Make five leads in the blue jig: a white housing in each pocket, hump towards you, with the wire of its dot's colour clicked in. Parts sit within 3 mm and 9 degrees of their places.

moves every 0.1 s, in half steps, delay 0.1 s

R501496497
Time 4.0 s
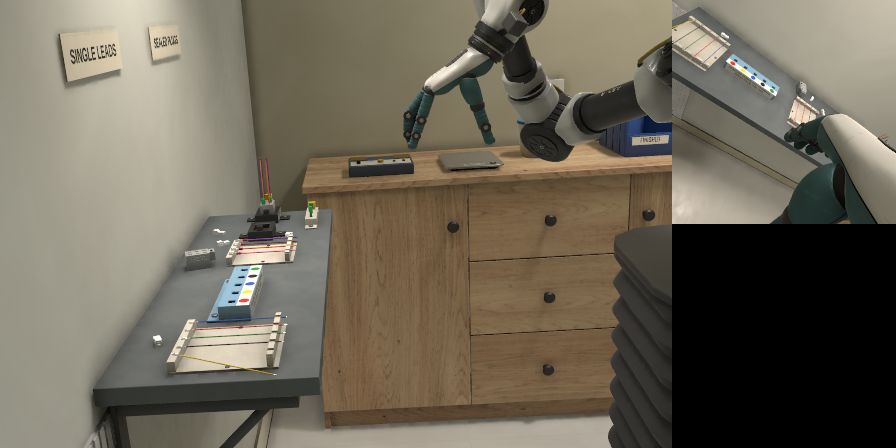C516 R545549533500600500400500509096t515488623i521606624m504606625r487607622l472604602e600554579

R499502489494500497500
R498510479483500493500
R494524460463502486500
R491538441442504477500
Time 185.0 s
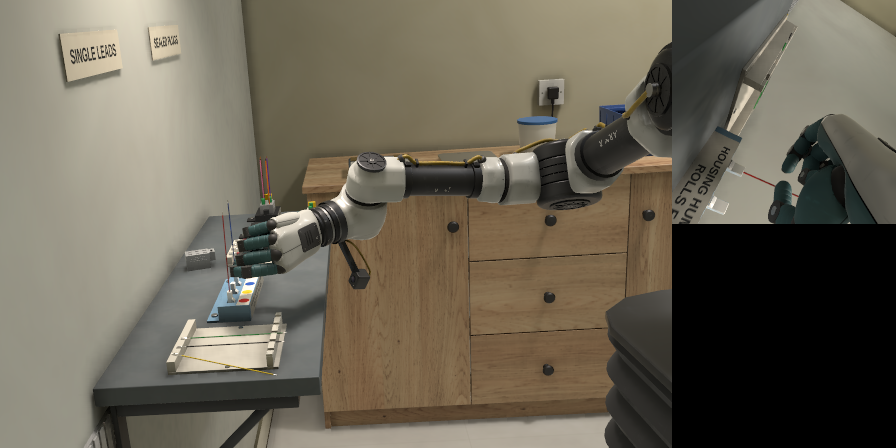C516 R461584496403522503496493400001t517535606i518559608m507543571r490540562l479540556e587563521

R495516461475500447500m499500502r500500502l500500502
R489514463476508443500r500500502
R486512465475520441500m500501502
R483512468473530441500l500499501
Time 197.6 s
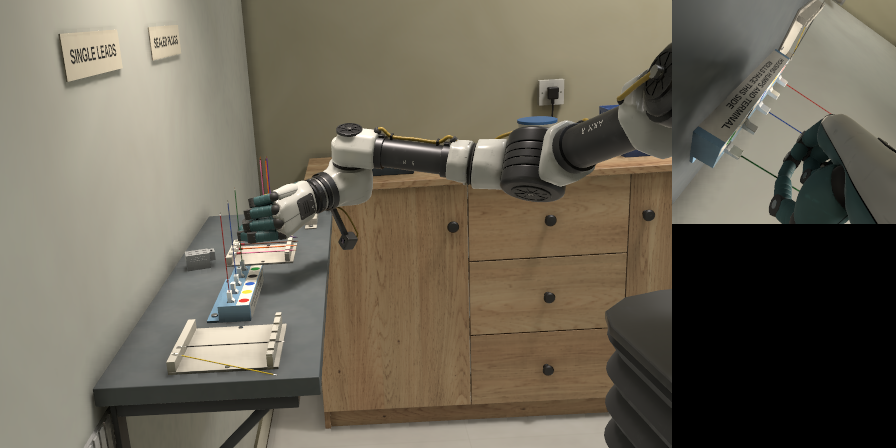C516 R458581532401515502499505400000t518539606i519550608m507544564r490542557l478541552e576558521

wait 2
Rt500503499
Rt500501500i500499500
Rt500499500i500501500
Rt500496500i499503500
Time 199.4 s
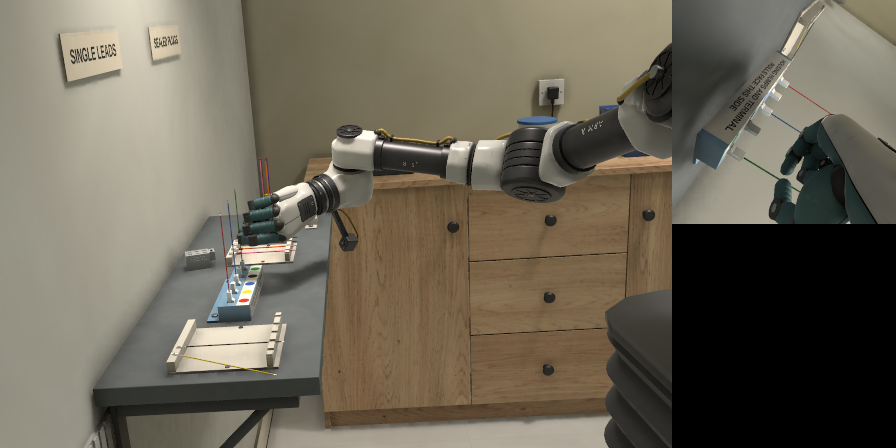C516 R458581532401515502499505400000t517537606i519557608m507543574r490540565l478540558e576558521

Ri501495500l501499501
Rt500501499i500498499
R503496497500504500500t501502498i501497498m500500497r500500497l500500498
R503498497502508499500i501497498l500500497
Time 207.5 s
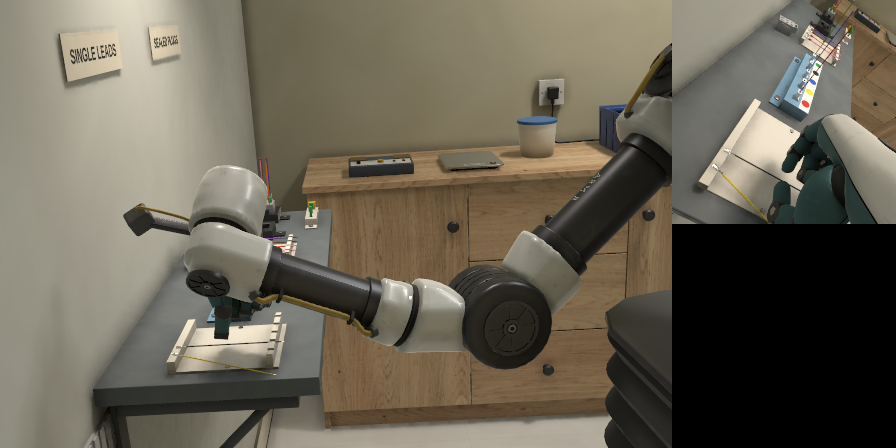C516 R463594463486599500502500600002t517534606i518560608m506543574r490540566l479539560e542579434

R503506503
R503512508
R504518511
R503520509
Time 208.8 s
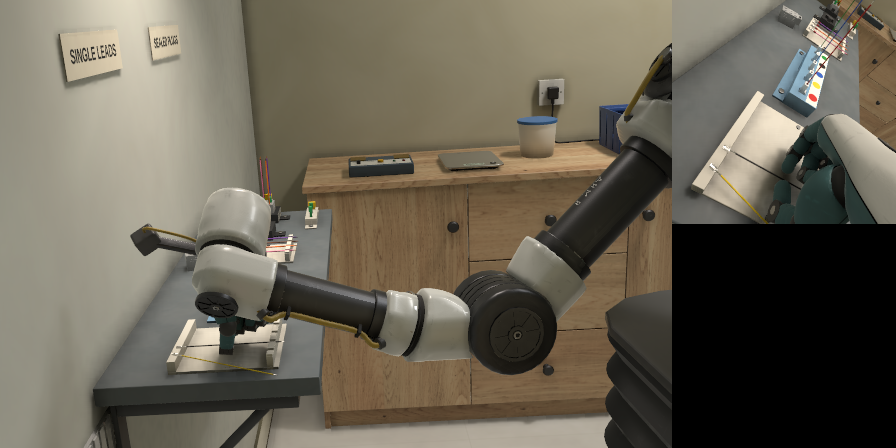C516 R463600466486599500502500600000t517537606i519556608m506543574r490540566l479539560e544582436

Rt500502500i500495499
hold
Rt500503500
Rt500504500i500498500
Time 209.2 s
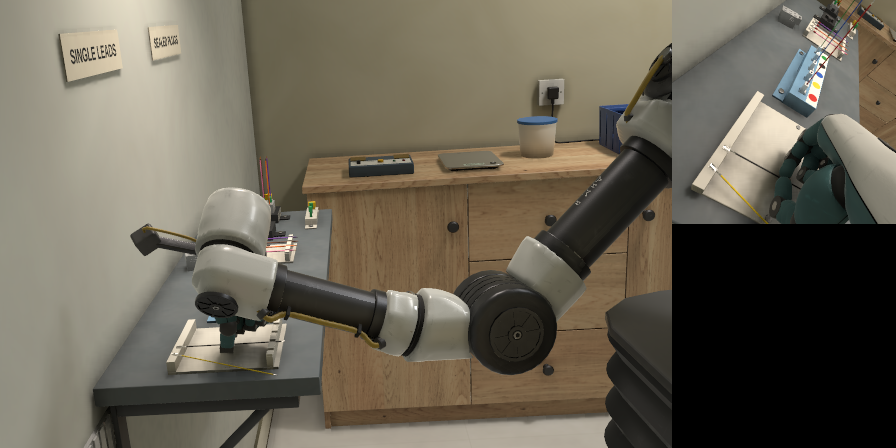C516 R463600466486599500502500600000t517540607i519552608m506543574r490540566l479539560e544582436

Rt500500499i500499500
Rt501501498i501497498m500500499r500500499l500501499
Rt501502497i501496497m500500497r500500497l500500497
Rt500503499m500500497
Ri500497499m500500497r500500497l501500497
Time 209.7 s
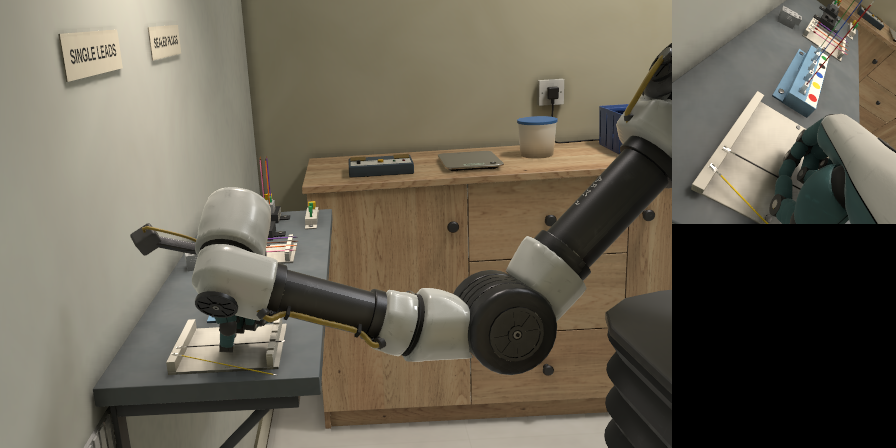C516 R463600466486599500502500600000t518540605i520551607m506544571r490540564l479539557e544582436

R504494499m500500497r500500497
R504492499m500500497r500500497l501501498
R502486499499496498500i501496498m500500497r500500497l500500498
R501480504497490497500
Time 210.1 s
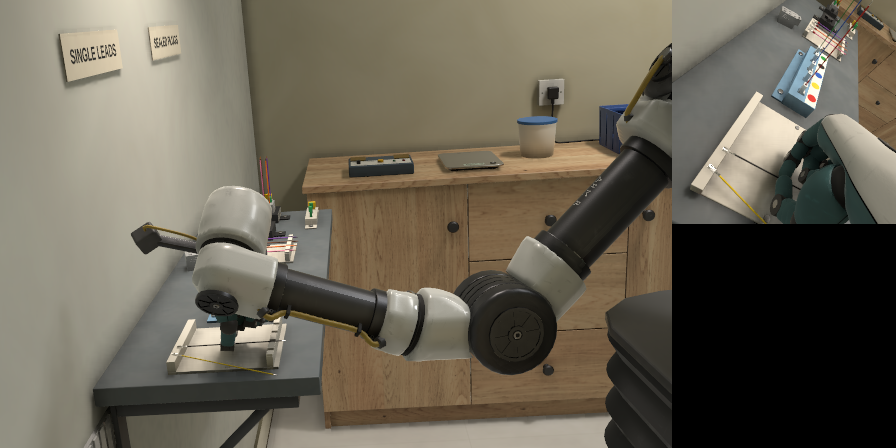C516 R463599466486599500501500600000t518540606i519551608m507544568r490540560l479540555e544582436

R502474512491474493500m500500497r500501498l500501498
R503474522485454488500
R503476527481434483500
R504482530481418481500t500504498m500501499r499501499l500501499
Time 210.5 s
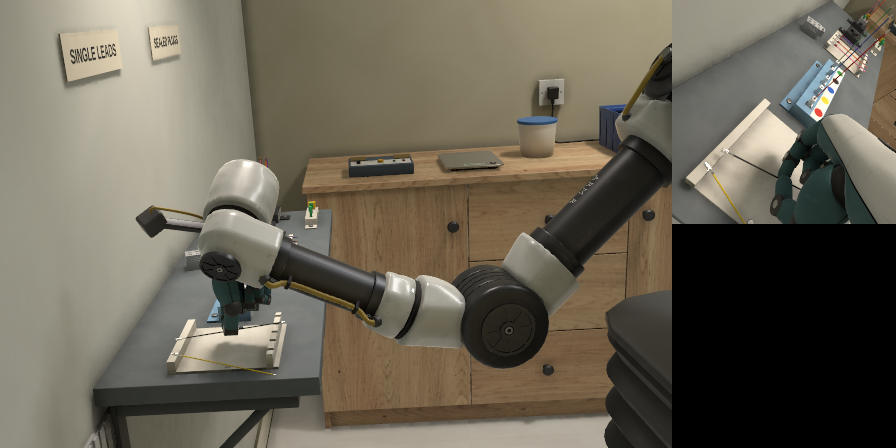C516 R464595469496599488474510596000t518540606i520551608m507544565r490541558l479541553e543582443

R507486527485408480500
R512490523488402483500
R515490520492400488500
R520490521495400493500
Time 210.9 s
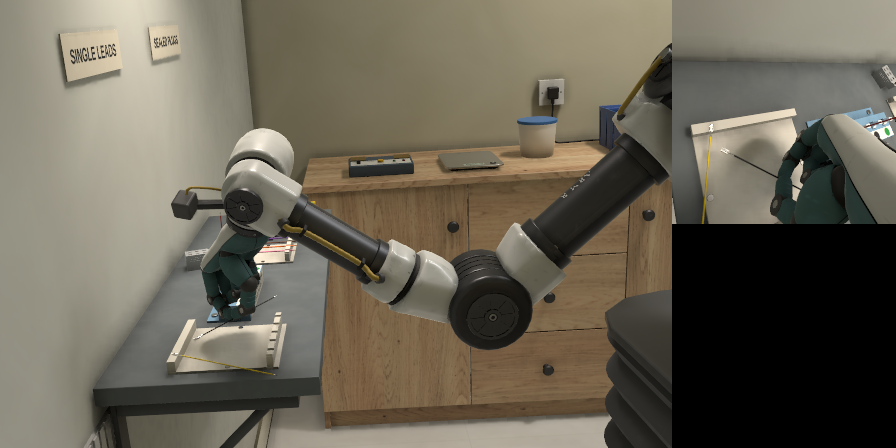C516 R466594474517597484423524560000t518540606i520551608m507545564r490542558l478541552e544583457

R523490524501398496500
R524490528504398501500
R525490529506400504500
R524490534507400508500
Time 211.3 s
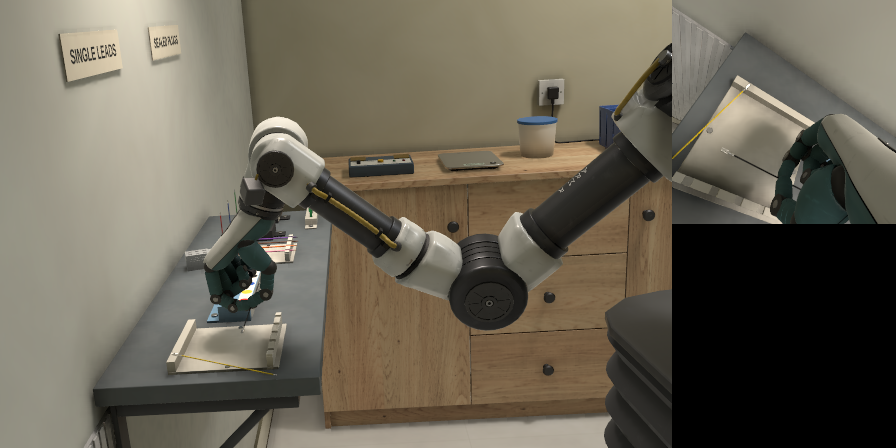C516 R470592481524597502403524498000t518540606i520551608m507545564r490542558l478541552e548583472

R524488540510400511500
R524490545510402516500
R519488549509404520500
R515488550509404526500
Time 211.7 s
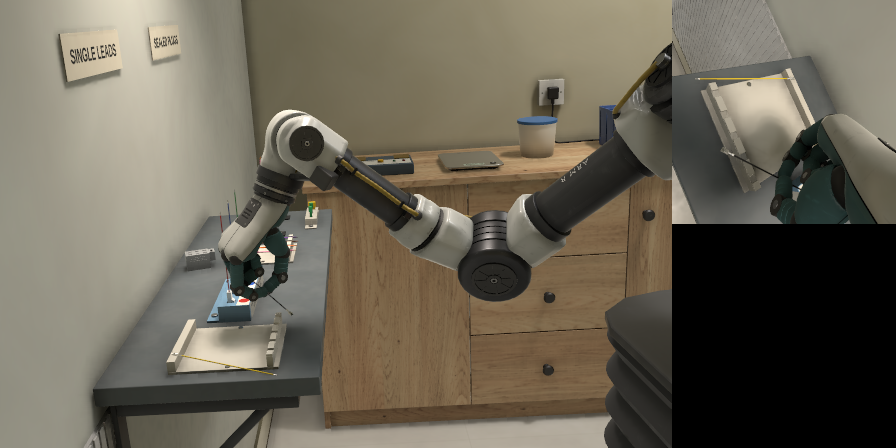C516 R474591490506598520423518438000t518540606i520551608m507545564r490542558l478541552e555579490

R509484552508406535500
R505480551504410543500
R501474551501418551500
R494470549497426560500
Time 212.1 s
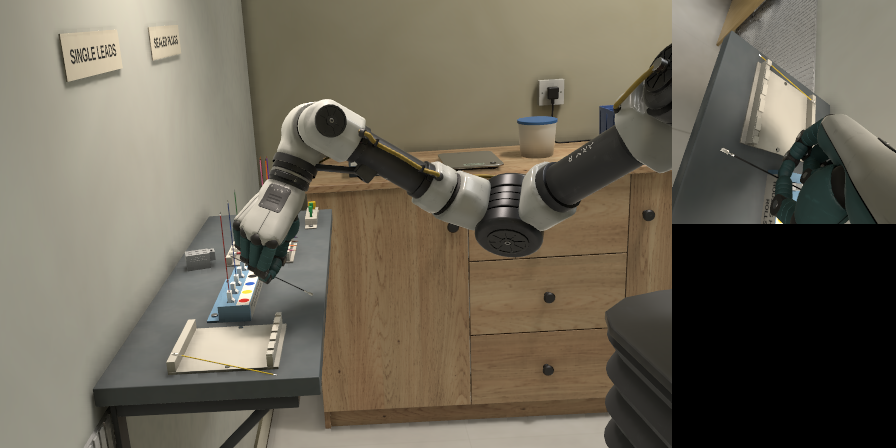C516 R473588500467593516471507405000t518540606i520551608m507545564r490542558l478541552e566569509

R489464548496436569500
R486460545494448576500
R484456546495464578500
R485456549495480578500
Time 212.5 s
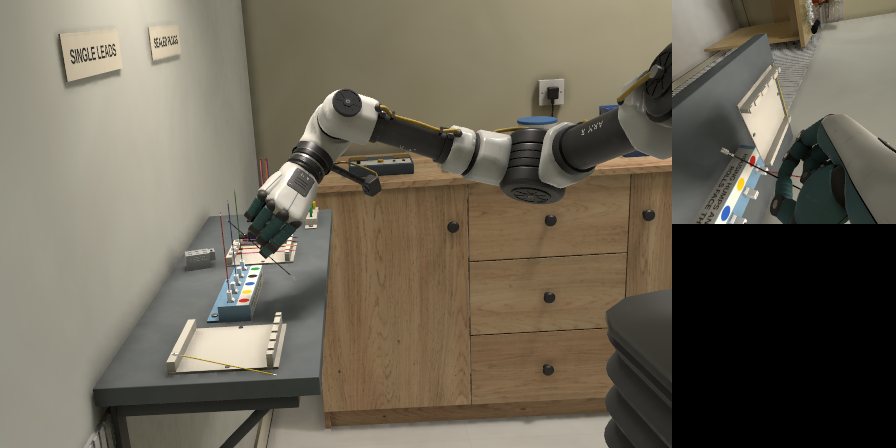C516 R469580509425566495506499400000t518540606i520551608m507545564r490542558l478541552e579555523

R482458553496496575500
R479464556498508568500
R474472553499516558500
R470486542500516542500
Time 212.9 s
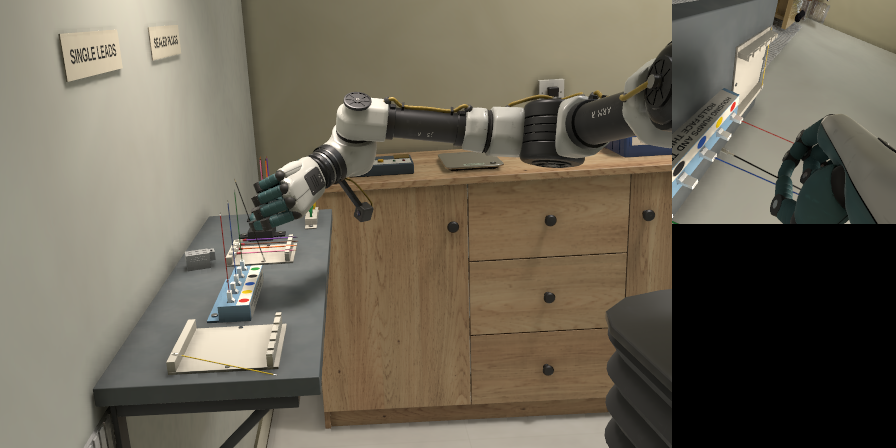C516 R464572520403526497504500400000t518540606i520551608m507545564r490542558l478541552e585548527

R470500523498512526500t501503498r500501500
R475510508
R483512500499502504500
R494508496
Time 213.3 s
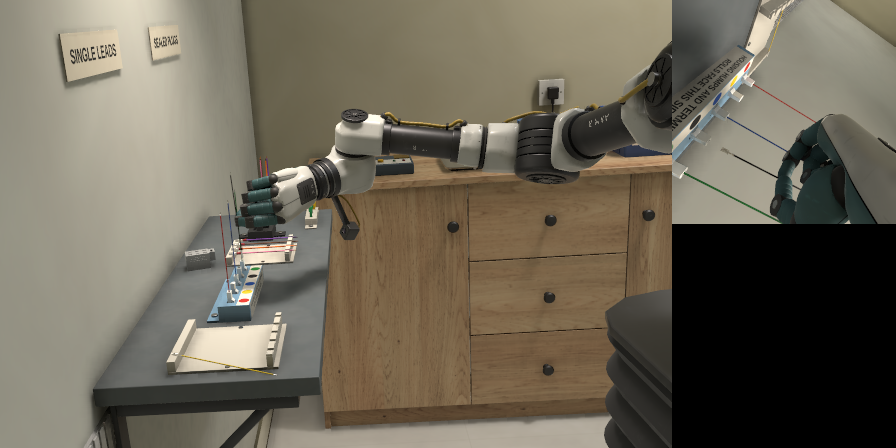C516 R458573524401514502498500400000t518540606i520551608m507545564r490542558l478541552e581555524

R501504496
hold
hold
hold
hold
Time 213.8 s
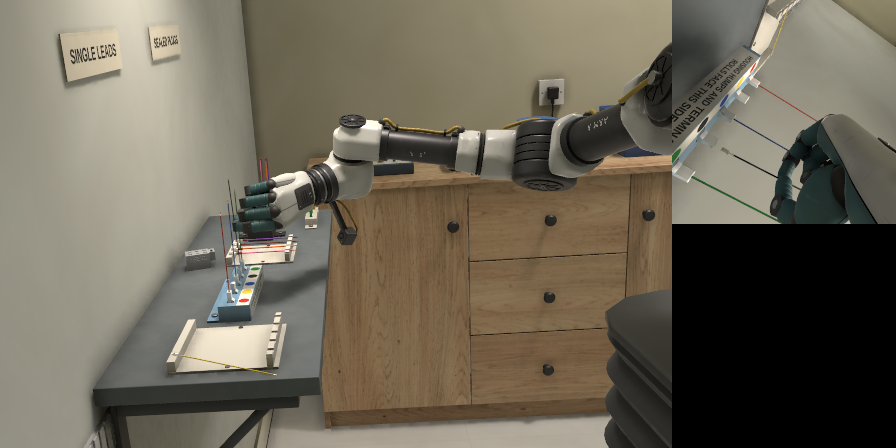C516 R458574524401514502498500400000t518540606i520551608m507545564r490542558l478541552e581555523

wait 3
R503496497
R503496497498500501500
R503498497497500503500
R504500499495502504500
R504500499495502504500
R501502497
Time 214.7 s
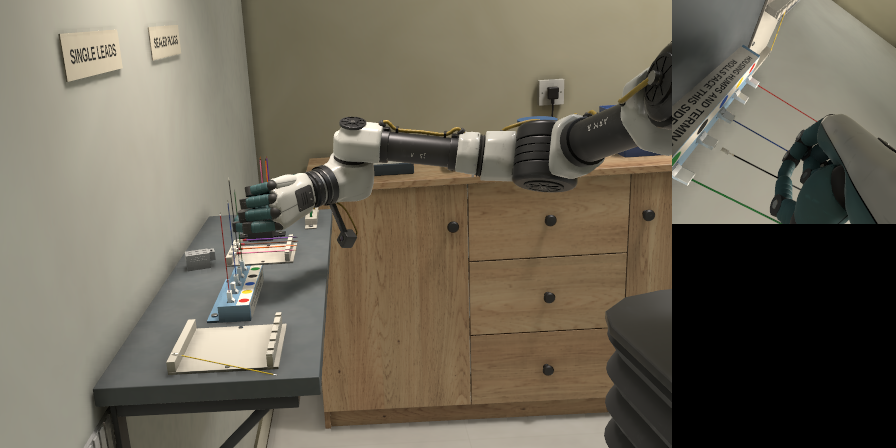C516 R458575524401513502498497400000t518540606i520551608m507545564r490542558l478541552e581556523

R501504497
R503506497
R504506499
R503508497
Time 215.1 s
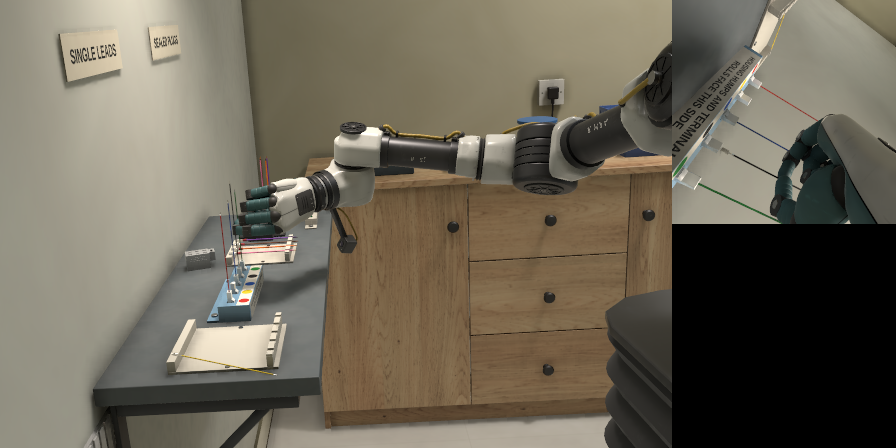C516 R458576524401512502497496400000t518540606i520551608m507545564r490542558l478541552e581557523

R501508497
R501508497
R502506499
R503506497
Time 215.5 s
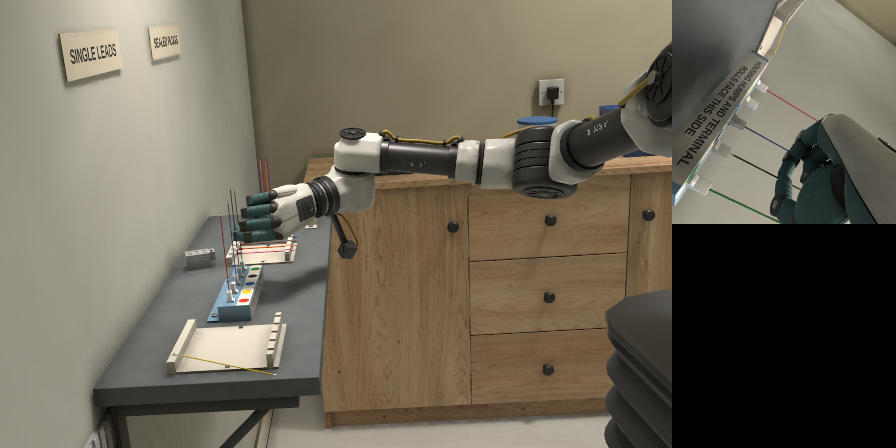C516 R458579524401512502497496400000t518540606i520551608m507545564r490542558l478541552e580559522

R503506497
R503506497498500501500
R504504499
hold
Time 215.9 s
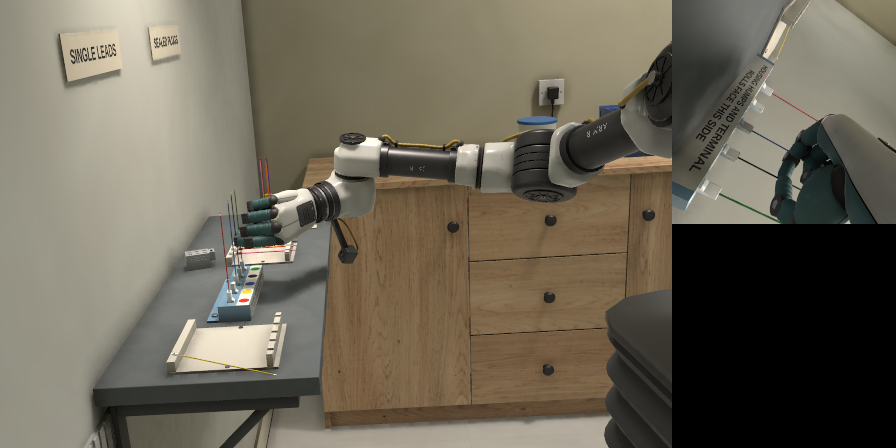C516 R458581524401512502497496400000t518540606i520551608m507545564r490542558l478541552e580560521

hold
Rt501503499
R501496497t500501500i500499499
Rt500499500i500501500
Rt500497500i500503500
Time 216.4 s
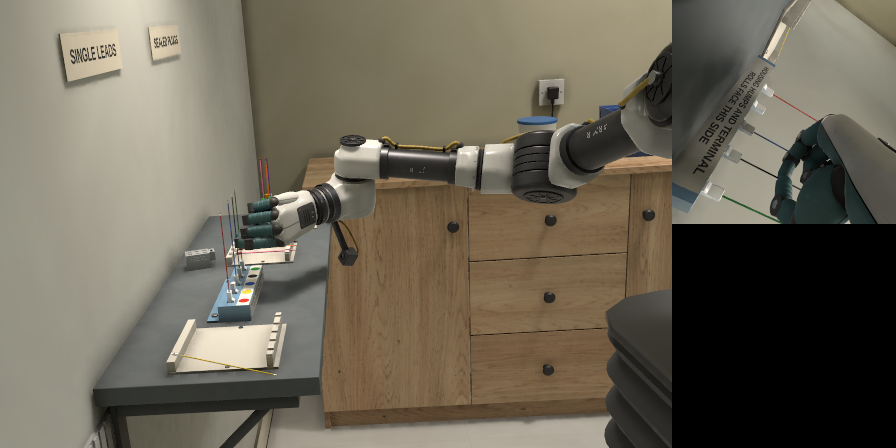C516 R458581524401512502497495400000t518540606i520551608m507545564r490542558l478541552e580560521

Rt500496500i500504500
Rt500498500i499505500m500499502r500500502l500499502
Rm500499505r500500503l500498504
Rm500499507r500500504l500499503
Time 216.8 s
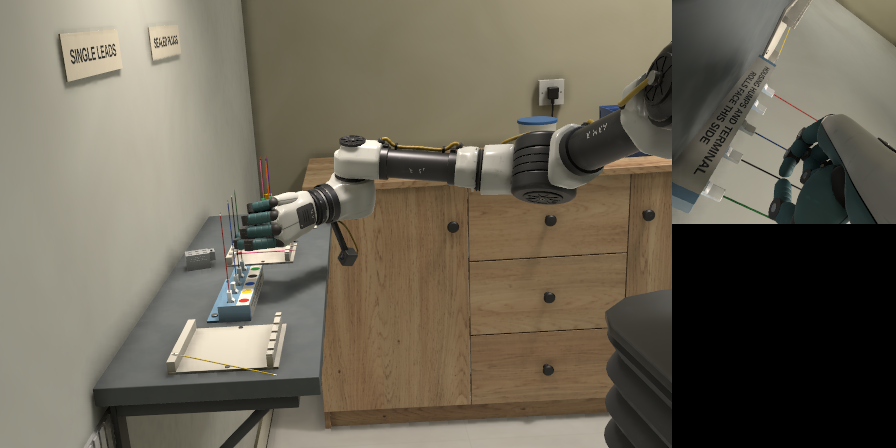C516 R458581524401512502497495400000t518537606i519556608m507544565r490542559l478541553e580560521

Rm500500506r500498505l500500503
Rm500500505l500500503
Rm500500502r500499503l500500502
Rm500500502r500500502l501500502
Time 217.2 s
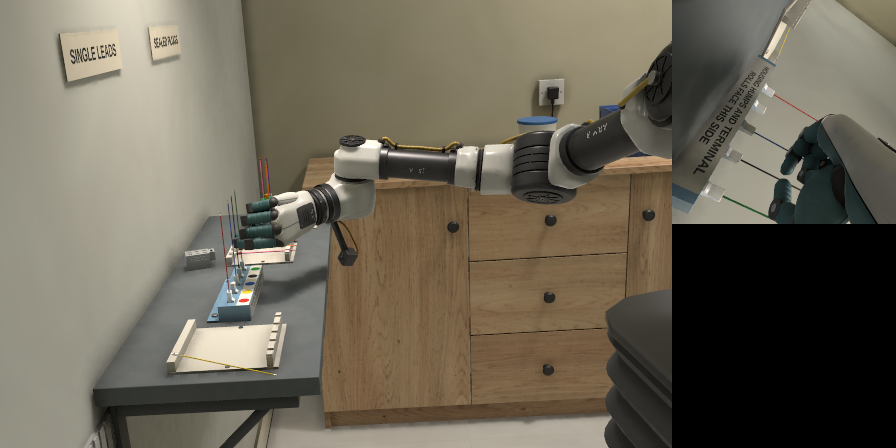C516 R458581524401512502497495400000t518537606i519557608m507543573r490540564l478540558e580560521

Rt500504500i500495500l501499502
hold
Rt500504500i501495500
Rt500504500
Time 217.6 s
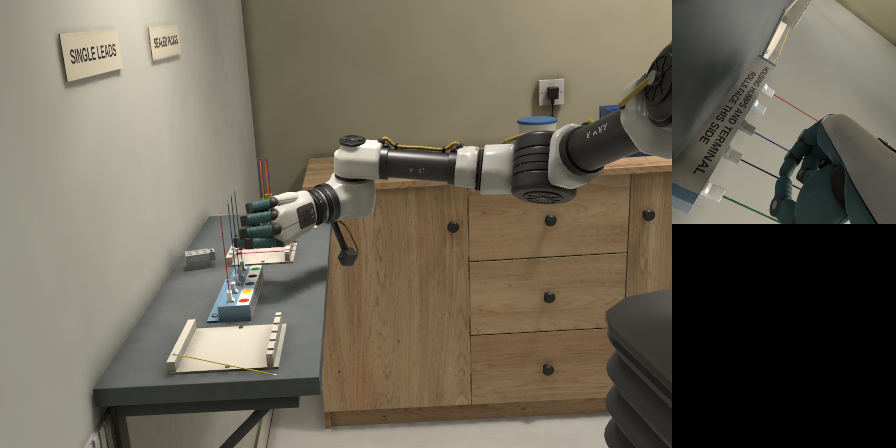C516 R458581524401512502497495400000t518540607i519553608m507543574r490540566l479539560e580560521

Rt501502498i501496498m500500499l500500499
Rt501508495i501492495m500500497r500500497l500500498
Rt502513491i503487491l501500497
R503496497502506499500t502515490i503486490m500500497r500500497
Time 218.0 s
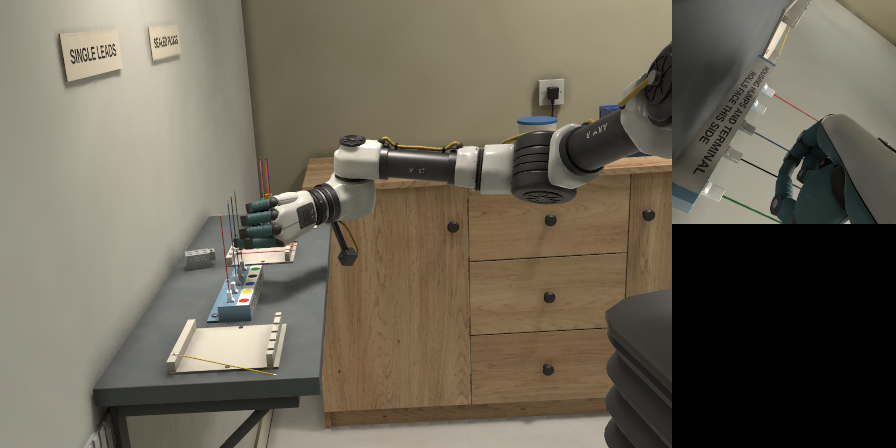C516 R458581524401512502497496400000t517541606i519551608m507543572r490540564l479539558e580560521

R503498497500508500500m500500497r500500497l501501497
R503502497501508502500t502516490m500500497
R503504497m500500497r500500497l500500498
R501506497m500500497r500500497l500500498
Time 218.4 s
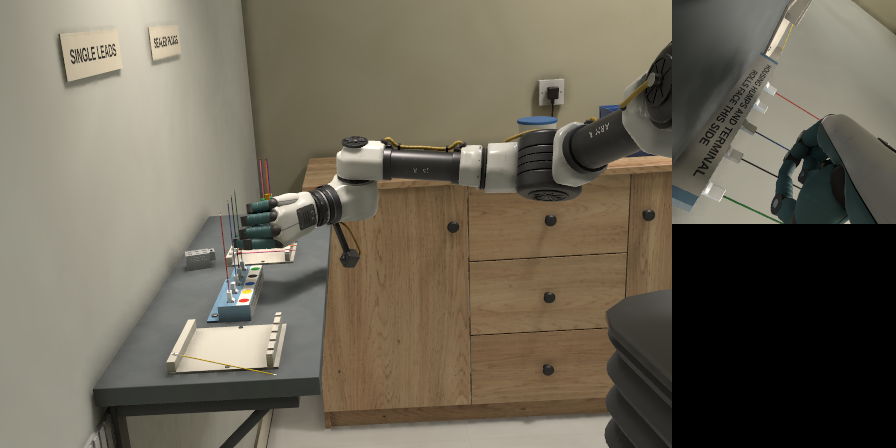C516 R458581524401511507493496400000t517541607i519551608m507543568r490540561l479540555e582559522

R502508499
R502506499499500498500m500500497r500501497l500501498
R502504499
R501500497
